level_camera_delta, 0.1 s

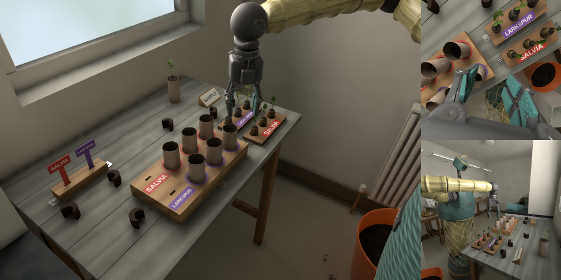R 88 442 703, 0 100 0, 100 0 7, 60. Camera 1451, 0 62 78, 100 0 0

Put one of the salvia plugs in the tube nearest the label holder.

R517503520500519500480
